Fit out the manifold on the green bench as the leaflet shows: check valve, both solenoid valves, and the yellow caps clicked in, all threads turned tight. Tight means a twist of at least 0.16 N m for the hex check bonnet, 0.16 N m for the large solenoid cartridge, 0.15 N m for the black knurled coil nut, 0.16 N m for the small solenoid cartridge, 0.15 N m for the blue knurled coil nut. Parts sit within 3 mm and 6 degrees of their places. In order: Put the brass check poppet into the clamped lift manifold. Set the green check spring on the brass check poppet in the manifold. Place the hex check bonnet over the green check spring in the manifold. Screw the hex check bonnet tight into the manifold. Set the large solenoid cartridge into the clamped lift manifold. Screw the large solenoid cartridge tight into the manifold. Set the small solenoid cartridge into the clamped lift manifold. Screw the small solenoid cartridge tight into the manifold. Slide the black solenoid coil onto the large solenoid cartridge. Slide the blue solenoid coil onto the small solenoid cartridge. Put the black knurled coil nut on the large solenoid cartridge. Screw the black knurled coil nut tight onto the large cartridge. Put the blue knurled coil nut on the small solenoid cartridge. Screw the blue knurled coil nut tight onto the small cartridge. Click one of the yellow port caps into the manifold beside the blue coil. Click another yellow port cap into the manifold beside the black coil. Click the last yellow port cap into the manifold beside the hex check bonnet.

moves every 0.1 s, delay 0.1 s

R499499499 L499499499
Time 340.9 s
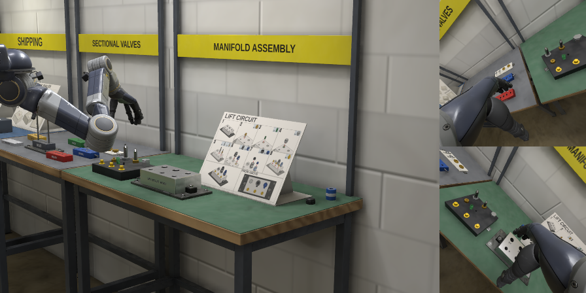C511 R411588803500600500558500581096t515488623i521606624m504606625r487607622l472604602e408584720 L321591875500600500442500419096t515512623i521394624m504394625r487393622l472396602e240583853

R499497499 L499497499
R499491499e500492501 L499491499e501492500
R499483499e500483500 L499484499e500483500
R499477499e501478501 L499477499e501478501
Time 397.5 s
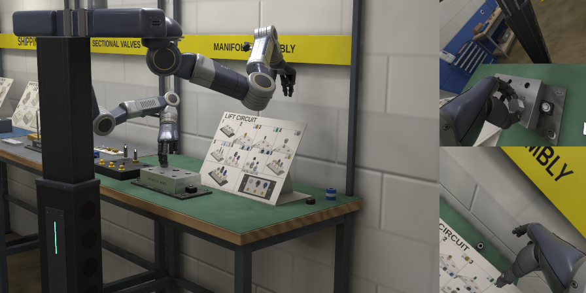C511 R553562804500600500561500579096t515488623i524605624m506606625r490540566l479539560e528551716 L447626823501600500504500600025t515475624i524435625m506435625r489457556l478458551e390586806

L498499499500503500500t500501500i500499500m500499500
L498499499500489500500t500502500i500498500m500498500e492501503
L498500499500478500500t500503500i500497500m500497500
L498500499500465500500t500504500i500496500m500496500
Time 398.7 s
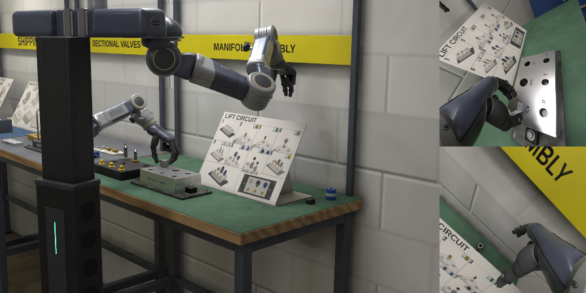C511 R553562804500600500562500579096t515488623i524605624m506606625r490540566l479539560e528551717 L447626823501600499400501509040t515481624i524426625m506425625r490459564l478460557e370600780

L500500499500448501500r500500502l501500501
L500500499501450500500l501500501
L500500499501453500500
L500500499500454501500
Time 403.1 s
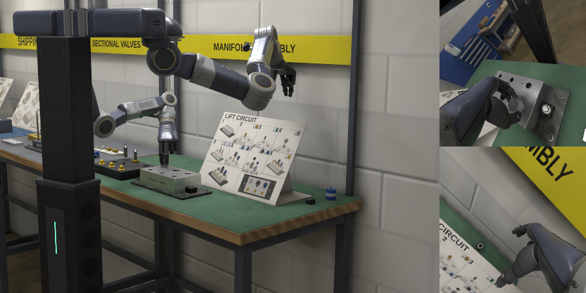C511 R553562804500600500561500579096t515488623i524605624m506606625r490540566l479539560e528551716 L447627823501600500495500600026t514475624i523434625m505434624r490457556l478458551e390588803

L498500498500515500500t500496499i500501500m500501500
L498500498500500500500t500501500i500499500m500499500
L498500498500486500500t500502500i500498500m499498500
L498500499500475500500t501503500i500496500m500496500
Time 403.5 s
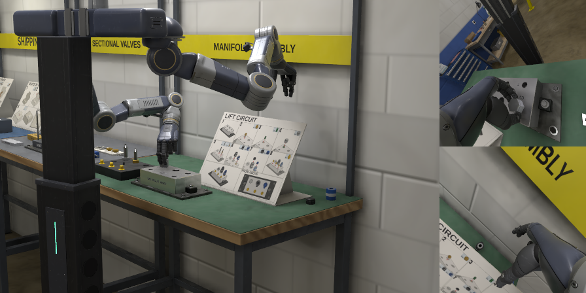C511 R554562804500600500562500579096t515488623i524605624m506606625r490540566l479539560e528551716 L447627823500600500509500600029t514477624i523434625m506433624r490457556l478458551e389583811

L498500499500463500500t501503500i500495500m500495500
L499500499500452500500t501503500i500495500m501495500r500502504l500500503
L499499499500447500500i500496500m501496500r500501504l500501503
L499499500500447500500m501497501r500502507l501502506
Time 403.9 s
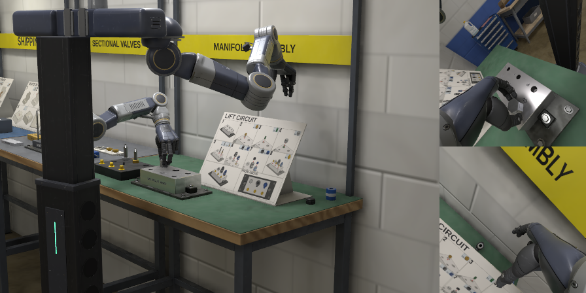C511 R553562804500600500562500579096t515488623i524605624m506606625r490540566l479539560e528551716 L447627822500600500451501587037t515480624i523428625m506428624r490458558l478459552e382591802

L499500500500447500500i500498501l500501503
L499500499500447500500r500500504l500500503
L499499499500447500500r500500502l500500502
L500499499500448500500r500500502
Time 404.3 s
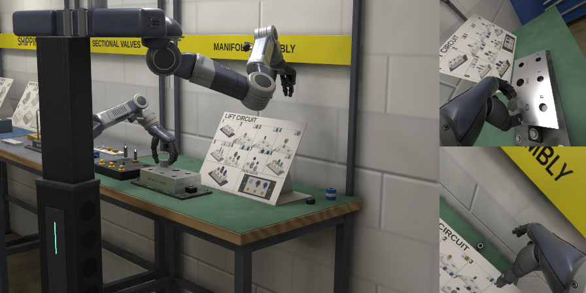C511 R553562804500600500561500579096t515488623i524605624m506606625r490540566l479539560e528551717 L447627822500600499403500525040t515481624i524425626m507425625r490459564l478460557e373599782

L500500499500449500500
L500500499500450500500r500500501l500500501
L500500499501452501500r500500501
L500500499501453501500
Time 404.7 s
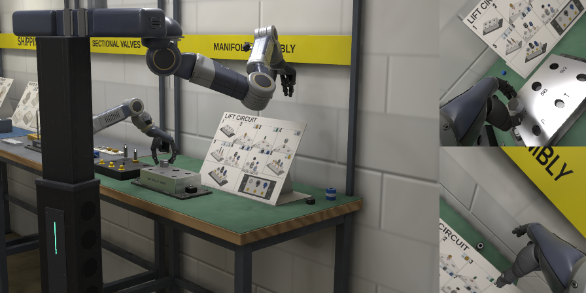C511 R553562804500600500561500579096t515488623i524605624m506606625r490540566l479539560e528551717 L447627822500600499413500450041t515481624i524425626m507425625r490459565l478460559e367601766

L500500499500453500500l501501501
L500500500500453500500
L500500500500451501500
L500500500500449501500
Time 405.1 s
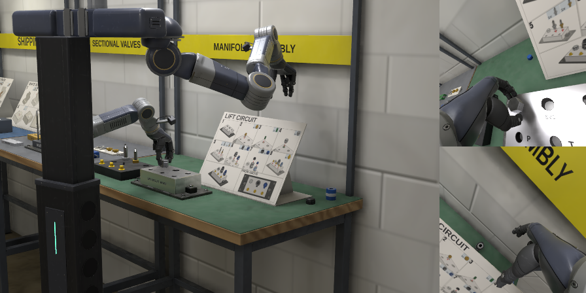C511 R553562804500600500561500579096t515488623i524605624m506606625r490540566l479539560e528551717 L447627822501600499467499405041t515481624i524425626m507425625r490460566l479461560e367601768

L500499500500448501500
L500499500500447501500
L499499499500453501500t500495500i500506500m500505500e541487526
L499498499500468501500e531491511
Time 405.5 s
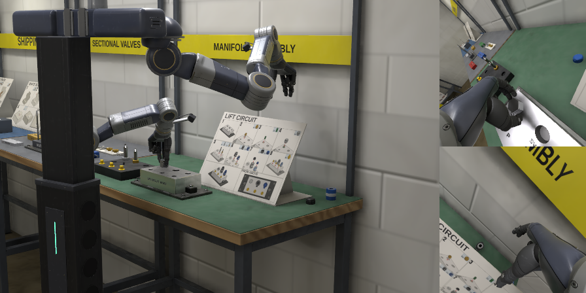C511 R554562804500600500561500579096t515488623i524605624m506606625r490540566l479539560e528551717 L447627823502600500543500410040t515481624i524425626m507426625r490460566l479461560e382598781

L499498500499480501500i500506500m500505500e525496490
L498499499499484501500t500497501i500505500m500505500e524497477
L498500498499487501500t501500500i500502499m500501499e520496477
Lt501496499i500503499m500502499r500500499l500500499
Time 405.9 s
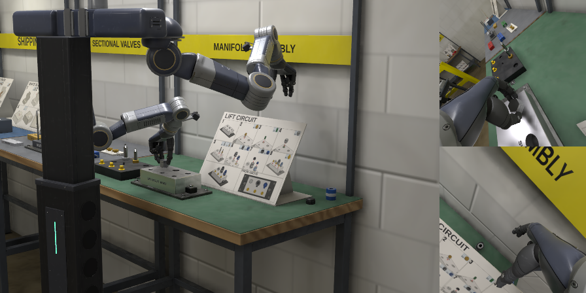C511 R553562804500600500561500579096t515488623i524605624m506606625r490540566l479539560e528551717 L447626823500600500569500428029t515477625i524433626m507432626r490460566l479461560e393596779

Lt501494499m500502499r500500497l500500497
Lt500494499i499504499m500504499l501500497
Lt500493499i499505499r500500497
L498500500500504500500t501490498i499506499m500504499r500500497l501499497
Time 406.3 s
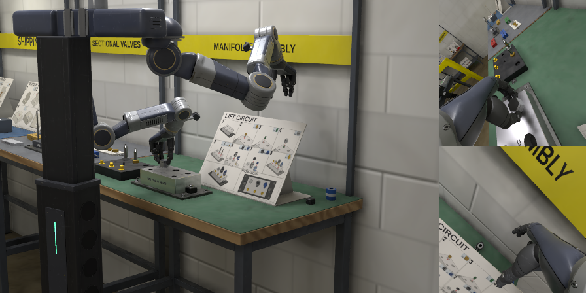C511 R554562804500600500561500579096t515488623i524605624m506606625r490540566l479539560e528551717 L447627823500600499572499430027t515475624i524433625m507433625r490460563l479461557e396595776

L498500500500515500500
L499500500500528499500t501489498i500506499m500505499r500500497
L499500500500541499500r500500497l500500498
L499500499501550499500t501488497i499507498l500500498
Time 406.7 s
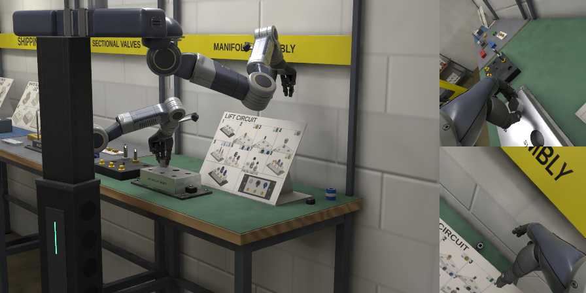C511 R554562804500600500561500579096t515488623i524605624m506606625r490540566l479539560e528551717 L447627823500600499547499412026t515474624i524434625m506433625r491460560l479460554e390597775

L499500499501554500500m500505498r500499497l500500498
L499500499500553500500t502487497l500499498
L499500499500551499500t501488497r499499498
L499500498501550499500r499499499
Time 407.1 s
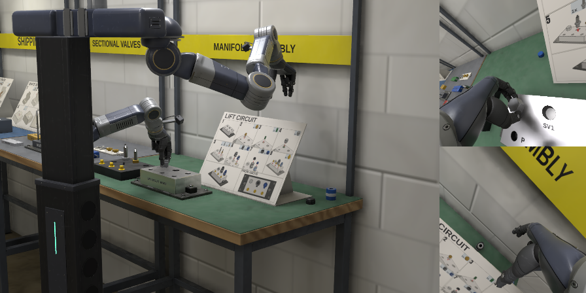C511 R553562804500600500561500579096t515488623i524605624m506606625r490540566l479539560e528551717 L447627823500600499471499404025t515474624i524434625m506434625r491459557l479460552e372601769

L499500498501548499500
L499500498500547499500t501488497i499508498r500498499l500499500
L499500498500547500500
L499500498501547500500
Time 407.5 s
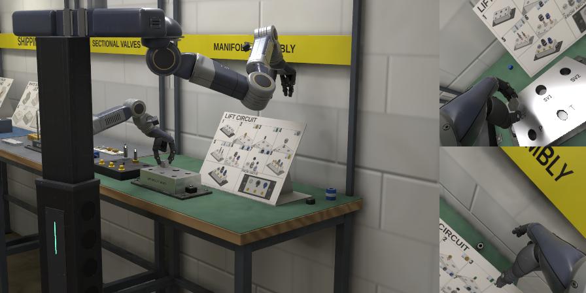C511 R553562804500600500561500579096t515488623i524605624m506606625r490540566l479539560e528551717 L447627823500600499415500447025t515474624i524434625m506433625r490458556l478459551e366601764

L499500498500549500500
L499500498500552500500
L499500498500554499500
L498500498500554499500
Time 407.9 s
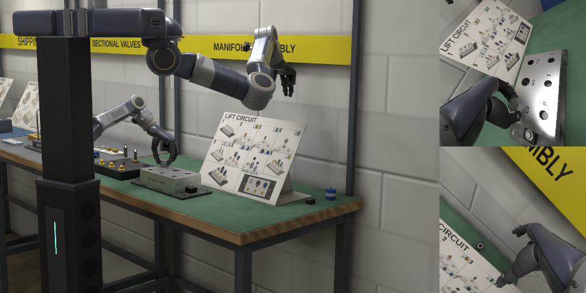C511 R553562804500600500561500579096t515488623i524605624m506606625r490540566l479539560e528551717 L447627823500600500402500520025t514474624i524434625m506433625r490457556l478458551e375600773

L498500498500554500500t503486496m500506498
L498500498500554500500e530483539
L498499499500549500500
L498499499500538500500
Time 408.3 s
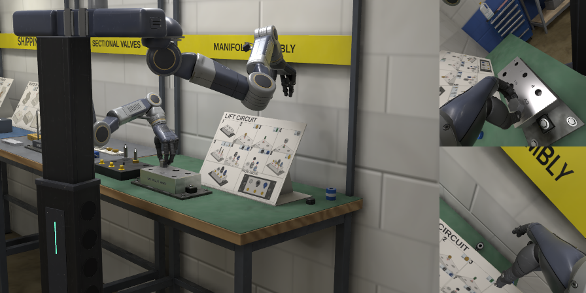C511 R554562804500600500561500579096t515488623i524605624m506606625r490540566l479539560e528551716 L447627823501600500447500585025t515475624i523435625m506434624r490457556l478458551e387595789

L498499498500531500500e506486527
L498499498500528500500t501484496e497484534
L498499499500528500500e495481537
L497499499500529500500t501485497i499506499m500504499e498478534
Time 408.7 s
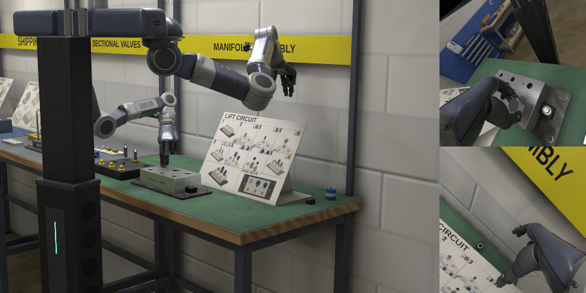C511 R554562804500600500561500579096t515488623i524605624m506606625r490540566l479539560e528551716 L447627823500600500492500600025t516475624i523435625m506435624r490457556l478458551e391589802

L497500499500519500500t501493499i500503500m500502500
L498500499500504500500t501501500i500499500m500500499e499494509
L498500499500490500500t501502500i500499500m500499500
L497500499500479500500t501503500i500497500m500497500
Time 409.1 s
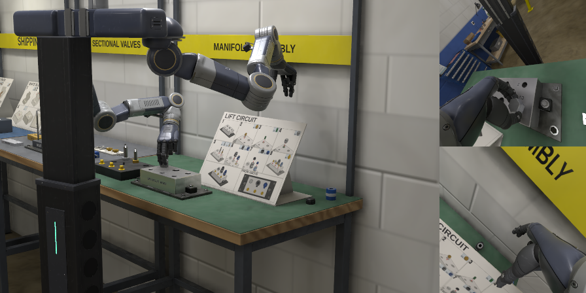C511 R554562804500600500562500579096t515488623i524605624m506606625r490540566l479539560e528551716 L447627823500600500512500599027t515477624i524434626m506434625r490457556l478458551e390583811

L498500499500465500500t501503500i500496500m500496500
L499500499501453499500t501504500i500493500m500493500r500501502l500501501
L499499499501448499500t499502500i500494500m500494500r500502506l500501503
L499499499500447500500r500501504l500501503
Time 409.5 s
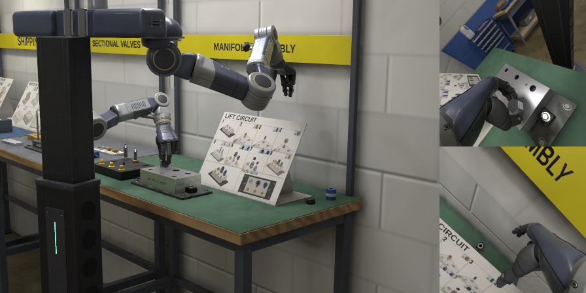C511 R553562804500600500561500579096t515488623i524605624m506606625r490540566l479539560e528551717 L446627822500600500456500590037t516481624i524429626m506428625r490458557l478459552e382590804

L500499500500447500500i500498500r500503504l501502506
L500500500500447500500r500502504l500501503
L499500499500447500500l500500503
L499499499500447500500l500500502
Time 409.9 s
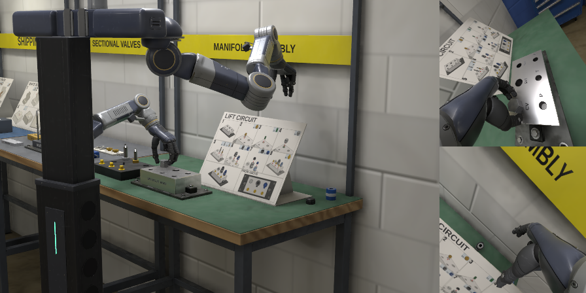C511 R553562804500600500562500579096t515488623i524605624m506606625r490540566l479539560e528551717 L447627822500600500405500531040t515481624i524426626m506426625r490461563l478461557e373599784

L499499499500448500500r500500502
L499500500500449500500
L500500499501451500500r500499501l501500501
L501500499501453500500r500499501
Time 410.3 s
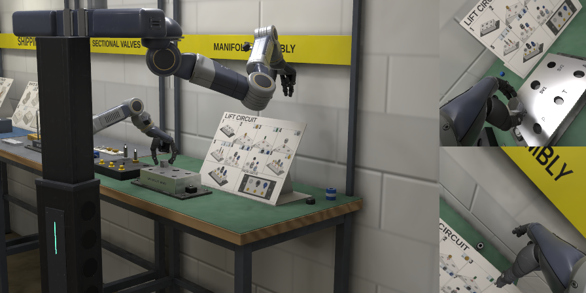C511 R553562804500600500561500579096t515488623i524605624m506606625r490540566l479539560e528551717 L446627823500600499411499454040t515481624i524426626m506426625r490461565l478461559e367601767

L501500499501454500500
L500500499500455501500
L500499500500454501500
L500500500500451500500
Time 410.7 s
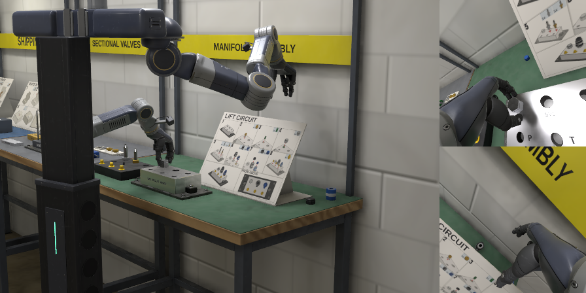C511 R553562804500600500561500579096t515488623i524605624m506606625r490540566l479539560e528551717 L447627822500600499461499408040t515481624i524426626m506426625r490460566l479461559e367601767

L500500500500448500500
L499499500500447501500
L499499500500449501500t500496500i500505500m500503501
L499499499499462501500t500495500m500504501
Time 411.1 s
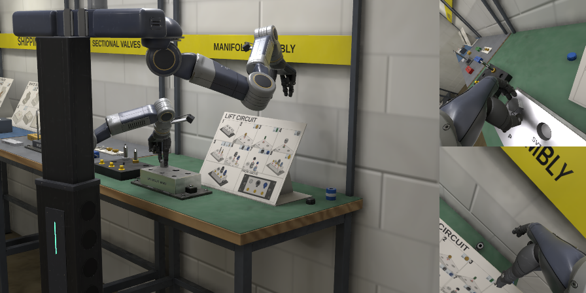C511 R554562804500600500561500579096t515488623i524605624m506606625r490540566l479539560e528551717 L447627823501600500537500407040t515481624i524426626m506426625r490460566l479461559e380599780

L499498499499477501500i500506500m500504500e525493500
L498498500499484501500t500496500i500505500m500506500e522496483
L498500499499485500500t500496500e523497476
L499501498500490500500t500499500
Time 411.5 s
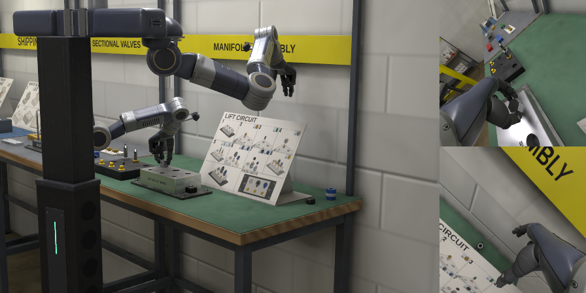C511 R553562804500600500561500579096t515488623i524605624m506606625r490540566l479539560e528551717 L447627823501600500568499426029t515476624i524433626m506431626r490460566l479461559e392596780

Lt500496499i500502499m500502499r500500499e507498494
Lt501492498i499506498m500505497r500500497l500500498
Lt501486497i499508498m500507497
L498499500500501500500i499508498r500500497l500500497
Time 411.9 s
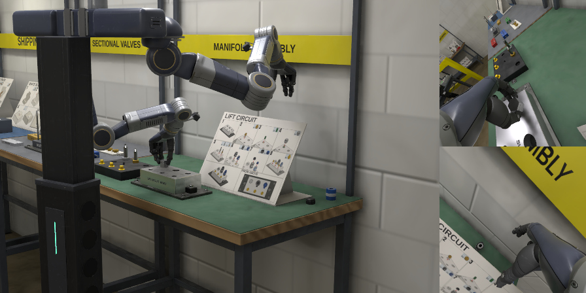C511 R554562804500600500561500579096t515488623i524605624m506606625r490540566l479539560e528551717 L447627823500600500572500431026t515474624i524434625m506432625r490460564l479461558e396595776

L499499500500509500500t502486497i499509498m500508498r500500497
L499499500500521500500r500500497l501500498
L499499500500535499500t502487497r500500497l501499498
L499500500500547499500t502488497i499508498m500506498r500500497l501499498
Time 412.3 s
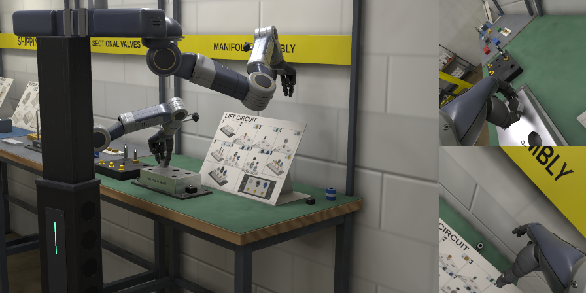C511 R554562804500600500561500579096t515488623i524605624m506606625r490540566l479539560e528551717 L447627823500600500555500416025t515473624i524434625m506433625r490460561l479460556e392597775

L499500499500553500500t502490498i499506499l500500498
L499500499501554500500t502491498m500504498r500499497l500500498
L499500498501552499500t501492498l500500498
L499500498500550499500t500493499i499505499
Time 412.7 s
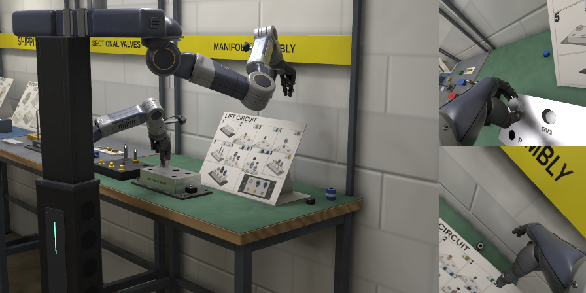C511 R553562804500600500561500579096t515488623i524605624m506606625r490540566l479539560e528551717 L447627823500600499480499402025t516474624i524434626m506433625r491460558l479460553e374601770

L499500498500549500500t500494499m500504499r499499499l500499499
L499500498500548500500r499498499
L499500498500547499500
L499500498500547499500t501495499i499505499m500504499r500499500
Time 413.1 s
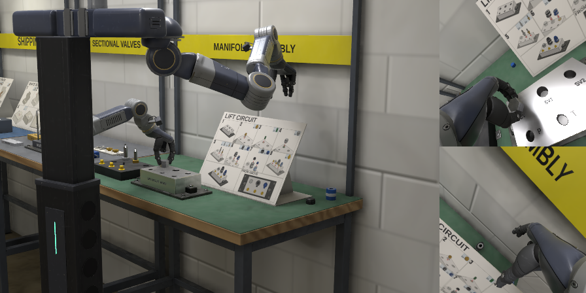C511 R553562804500600500561500579096t515488623i524605624m506606625r490540566l479539560e528551717 L447627823500600500420499440026t515474624i524434626m506432625r490458556l479459552e366601764

L498500498500547499500t502495499m500503499r500500501
L498500498500550500500t502496499i500504499l500500501
L498500498500553500500r500500502
L498500498500554500500
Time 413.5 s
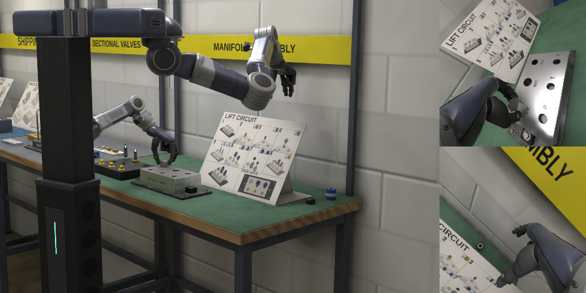C511 R554562804500600500562500579096t515488623i524605624m506606625r490540566l479539560e528551717 L447627823500600500400500510026t514474624i524434626m506432626r490458557l478459552e374601771

L498500498500555500500t502494499i499505499m500504499
L498500499500555500500t503491498r500500499
L498500499500552500500t503490498m500504499l500500499
L497499499500543500500r500499498
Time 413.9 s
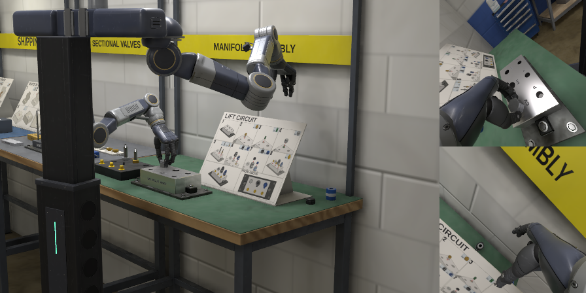C511 R554562804500600500561500579096t515488623i524605624m506606625r490540566l479539560e528551716 L447627823500600500439500579026t515475624i524435626m506433625r490458558l478459553e386596788

L498499499500533500500t502491498
L498499499500529500500e505486527
L498499499500528500500t501492499m500503499e497483534
L497500500500528499500t500492498m500502499e496480535
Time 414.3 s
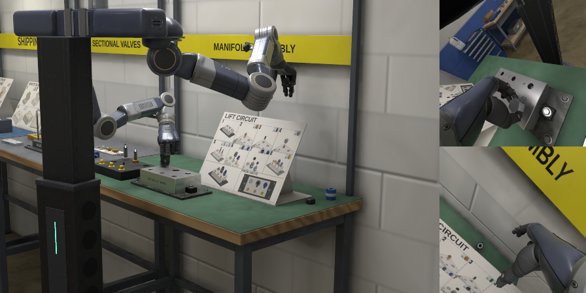C511 R554562804500600500562500579096t515488623i524605624m506606625r490540566l479539560e528551716 L447627822500600500487500599026t516475624i523435626m506434625r490457556l478459552e391590799

L497500500500525499500t500495499i500503499m500501499e499480529
L498500500500512500500t501499500i500501500m500501500
L498499500500497500500t501501500i500499500m500499500
L498499499500484500500t501503500i500497500m500498500
